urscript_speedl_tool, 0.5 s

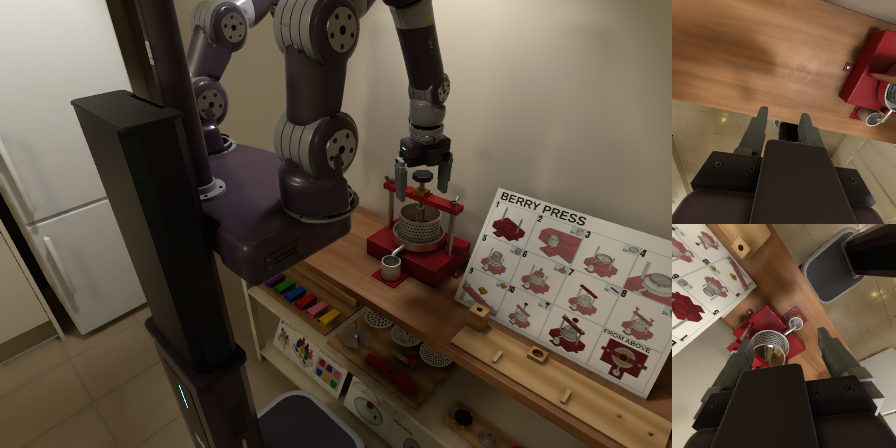R 173 432 823, 1 100 1, -96 1 -29, 91. L -65 505 1144, 1 100 1, 74 0 -67, 45. Base. Camera 1539, -2 53 85, 100 4 0

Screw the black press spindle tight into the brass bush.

halt
